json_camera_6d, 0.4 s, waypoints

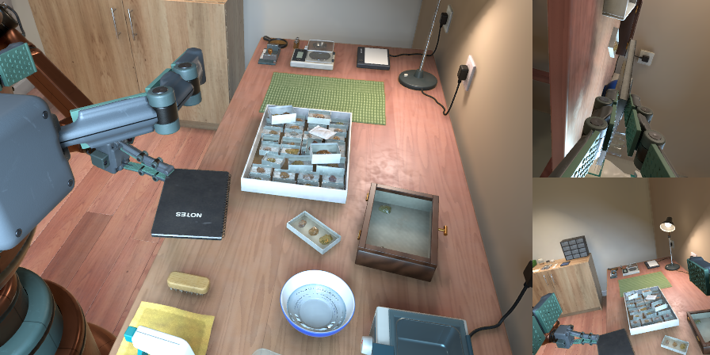R -124 -92 350, 24 -56 79, 97 10 -23, 138. L -230 -12 1002, 89 35 -27, 9 -74 -67, 11. Camera 1379, 1 -77 -64
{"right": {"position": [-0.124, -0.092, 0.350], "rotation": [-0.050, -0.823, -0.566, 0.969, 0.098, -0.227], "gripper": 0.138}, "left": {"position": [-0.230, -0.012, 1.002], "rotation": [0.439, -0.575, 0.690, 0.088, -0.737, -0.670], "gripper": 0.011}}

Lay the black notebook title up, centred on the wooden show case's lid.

{"right": {"position": [-0.124, -0.092, 0.350], "rotation": [-0.050, -0.823, -0.566, 0.969, 0.098, -0.227], "gripper": 0.138}, "left": {"position": [-0.093, -0.060, 0.926], "rotation": [0.307, -0.609, 0.731, 0.136, -0.732, -0.667], "gripper": 0.000}}
